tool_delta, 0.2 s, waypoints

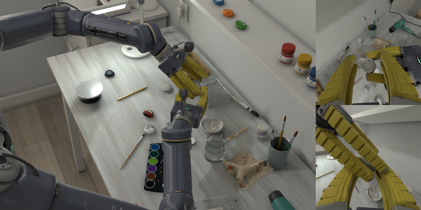R 118 950 1137, 31 0 95, 95 0 -31, 34. L 128 929 1130, 71 66 -24, -31 0 -95, 65. Camera 1168, -1 67 75, 100 1 0

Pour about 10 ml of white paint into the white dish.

R501500500499499501490 L500499486501500499499
